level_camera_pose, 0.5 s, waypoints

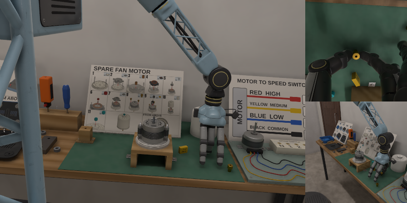R 238 473 906, 0 100 -1, -3 -1 -100, 12, tips 0 -19 176, 30 98 175, 0 16 178, -30 99 174. Base. Camera 1285, 2 32 95, 100 -6 0
R560618476500600499497499400012t500500500i500500500m500500500r500500500 B500500500

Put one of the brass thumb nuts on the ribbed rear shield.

R554601475500600499497499400000t500511495i500498501m500484494r500496502
